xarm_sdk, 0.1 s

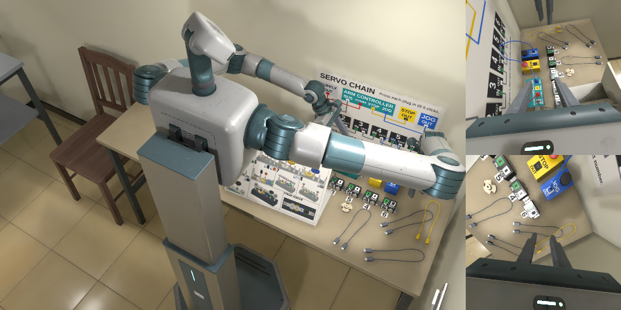R 470 -601 148, -5 -5 -100, 76 -65 -1, 35. L 514 -287 212, 0 -58 -82, -100 0 0, 59. Base. Camera -666 -629 1528, 52 40 -75, 53 -84 -8
right.set_servo_cartesian([470.3, -601.1, 147.9, -179.5, 4.1, 49.8])
right.set_gripper_position(232)
left.set_servo_cartesian([513.6, -287.1, 211.6, 180.0, -35.2, -90.2])
left.set_gripper_position(391)
base.move(0.0, 0.0, 0.0)

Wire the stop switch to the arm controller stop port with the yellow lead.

right.set_servo_cartesian([452.6, -620.4, 129.0, -179.8, 13.4, 42.8])
right.set_gripper_position(252)
left.set_servo_cartesian([513.7, -287.3, 211.4, 180.0, -35.2, -90.2])
base.move(0.0, 0.1, 0.0)
